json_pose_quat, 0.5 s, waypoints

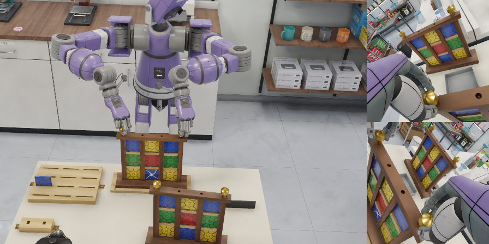R 559 -118 293, -1 0 -100, 83 56 -1, 20, tips 15 30 124, 24 65 125, 6 65 125, -10 41 57. L 559 114 295, 0 -1 -100, -94 -35 0, 20, tips 14 -30 124, 23 -65 125, 6 -64 125, -10 -42 57. Base. Camera 2001 85 1367, -81 2 -58, -1 100 5
{"right": {"position": [0.559, -0.118, 0.293], "rotation": [0.004, -0.468, -0.884, 0.003], "gripper": 0.020, "thumb": [0.015, 0.030, 0.124], "index": [0.024, 0.065, 0.125], "middle": [0.006, 0.065, 0.125], "ring": [-0.010, 0.041, 0.057]}, "left": {"position": [0.559, 0.114, 0.295], "rotation": [0.001, 0.820, -0.572, 0.004], "gripper": 0.020, "thumb": [0.014, -0.030, 0.124], "index": [0.023, -0.065, 0.125], "middle": [0.006, -0.064, 0.125], "ring": [-0.010, -0.042, 0.057]}, "base": [0.000, 0.000, 0.000]}

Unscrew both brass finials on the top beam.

{"right": {"position": [0.559, -0.116, 0.294], "rotation": [0.000, -0.090, -0.996, -0.002], "gripper": 0.006, "thumb": [0.017, 0.051, 0.117], "index": [0.022, 0.056, 0.122], "middle": [0.006, 0.055, 0.121], "ring": [-0.010, 0.042, 0.056]}, "left": {"position": [0.559, 0.113, 0.295], "rotation": [-0.001, 0.977, -0.212, 0.003], "gripper": 0.005, "thumb": [0.019, -0.050, 0.117], "index": [0.022, -0.055, 0.122], "middle": [0.006, -0.055, 0.121], "ring": [-0.010, -0.042, 0.056]}}
